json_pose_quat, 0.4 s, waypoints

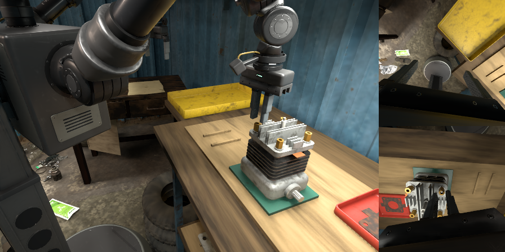R 331 -526 1052, 0 0 -100, 25 97 0, 19. L 551 48 1102, 0 0 -100, 0 -100 0, 110. Camera -173 -690 1297, 70 53 -48, 61 -79 0
{"right": {"position": [0.331, -0.526, 1.052], "rotation": [0.001, 0.128, 0.992, 0.002], "gripper": 0.019}, "left": {"position": [0.551, 0.048, 1.102], "rotation": [0.000, -1.000, 0.000, 0.000], "gripper": 0.110}}

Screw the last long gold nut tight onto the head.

{"right": {"position": [0.330, -0.526, 1.053], "rotation": [0.003, -0.313, 0.950, 0.001]}}
